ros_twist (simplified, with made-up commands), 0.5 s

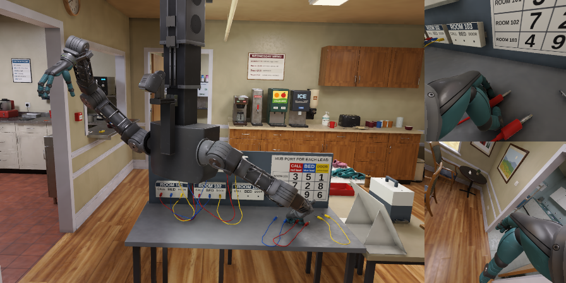R 470 -253 739, 0 0 -100, 100 0 0, 96, tips 15 -12 123, 21 106 124, 4 106 125, -13 107 122. L -523 447 -3, -48 12 -87, 24 97 0, 15, tips 17 -26 106, 17 -68 108, 7 -44 74, -10 -40 66. Base. Camera 1198 952 812, -82 -53 -19, -55 84 3

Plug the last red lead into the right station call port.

right_twist: {linear: {x: 0.000, y: 0.000, z: 0.000}, angular: {x: 0.00, y: 0.00, z: 0.00}}
right_gripper: {position: 0.096}
right_thumb: {thumb_x: 0.000, thumb_y: 0.000, thumb_z: 0.000}
right_index: {index_x: 0.000, index_y: 0.000, index_z: 0.000}
right_middle: {middle_x: 0.000, middle_y: 0.000, middle_z: 0.000}
right_ring: {ring_x: 0.000, ring_y: 0.000, ring_z: 0.000}
left_twist: {linear: {x: 0.000, y: 0.000, z: -0.004}, angular: {x: 0.00, y: 0.00, z: 0.00}}
left_gripper: {position: 0.015}
left_thumb: {thumb_x: 0.000, thumb_y: -0.003, thumb_z: -0.002}
left_index: {index_x: -0.001, index_y: 0.003, index_z: -0.001}
left_middle: {middle_x: 0.000, middle_y: 0.000, middle_z: 0.000}
left_ring: {ring_x: 0.000, ring_y: 0.000, ring_z: 0.000}
cmd_vel: {linear: {x: 0.000, y: 0.000}, angular: {z: 0.000}}
